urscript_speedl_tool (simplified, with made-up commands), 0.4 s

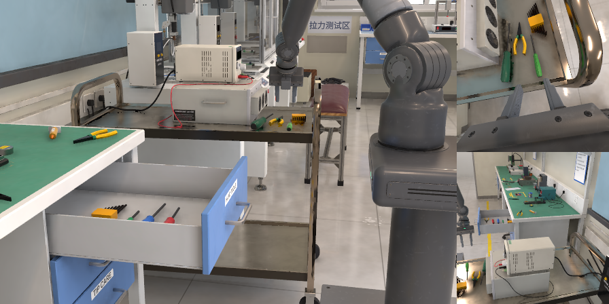R 194 329 1878, 5 84 54, 99 1 -12, 44. Camera 520, 0 27 96, 100 0 0

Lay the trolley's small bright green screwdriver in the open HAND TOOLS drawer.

speedl(in_tool([0.003, 0.007, 0.043, 0.00, 0.00, 0.00]), a=5)
rq_move(154)
